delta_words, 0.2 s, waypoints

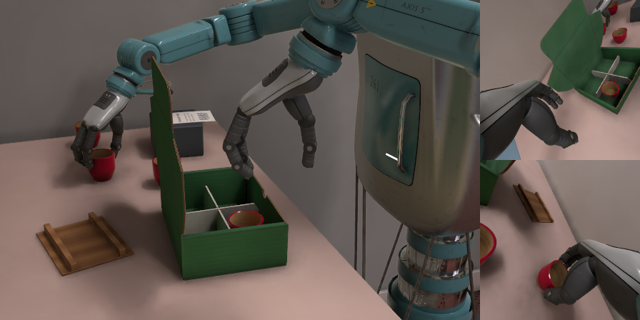R -287 478 1134, -14 99 5, -60 -5 -80, 49, tips 15 14 124, 21 79 125, 4 78 125. L 48 306 714, 14 99 -1, 99 -14 -5, 63, tips 15 -8 124, 21 -86 125, 4 -86 125. Base. Camera 525, 0 39 92, 100 0 0

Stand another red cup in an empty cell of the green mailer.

R left 2 up 18 near 3 tipaway 0 close 15t500513498i499491499m500495499 L open 1t500500500i500500500m500500500
